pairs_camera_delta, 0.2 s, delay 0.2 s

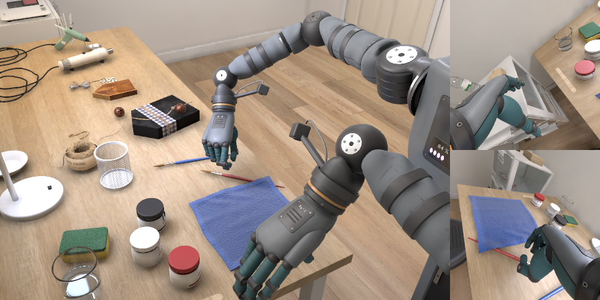R 15 39 1079, 18 86 48, -33 51 -79, 7, tips 18 31 106, 18 63 107, 6 43 75, -10 40 66, -21 39 60. L 74 178 618, 1 81 58, 88 -28 38, 96, tips 15 12 123, 21 -106 124, 4 -106 125, -13 -107 122, -28 -104 102. Camera 1457, 0 -81 -58

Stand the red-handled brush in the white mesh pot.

R: position x=-2 y=+23 z=+20 rotation rx=+0.0 ry=-0.6 rz=-0.7 grip=+1 thumb thumb_x=+0 thumb_y=-1 thumb_z=+0 index index_x=+0 index_y=+0 index_z=+0 middle middle_x=-1 middle_y=+0 middle_z=-1 ring ring_x=+0 ring_y=+0 ring_z=+0 little little_x=+1 little_y=+0 little_z=+0 | L: position x=+0 y=+0 z=+0 rotation rx=+0.0 ry=+0.0 rz=+0.1
